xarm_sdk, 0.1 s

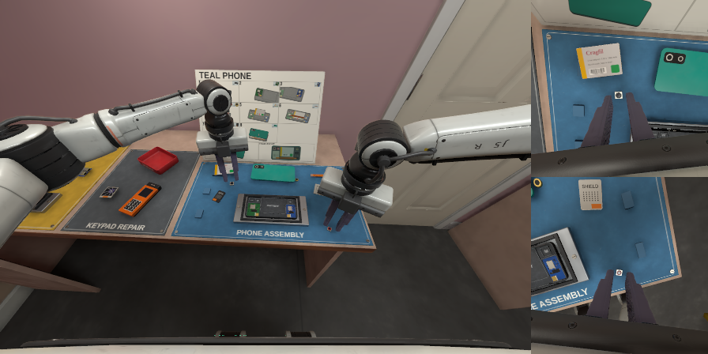R 373 -180 40, 0 0 -100, -47 -88 0, 21. L 539 114 40, 0 0 -100, 17 -99 0, 24. Base. Head 0 48. Camera 149 0 472, 67 0 -74, 0 -100 0
right.set_servo_cartesian([373.1, -180.1, 39.8, -179.9, -0.1, -28.2])
right.set_gripper_position(139)
left.set_servo_cartesian([539.3, 114.4, 40.2, -179.9, 0.0, 9.6])
left.set_gripper_position(159)
base.move(0.0, 0.0, 0.0)
head.move(0.1, 48.0)

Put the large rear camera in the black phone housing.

right.set_servo_cartesian([373.0, -180.1, 39.5, -179.9, -0.1, -28.2])
left.set_servo_cartesian([540.3, 114.4, 36.2, -179.9, 0.0, 8.1])
base.move(0.0, -0.1, 0.0)
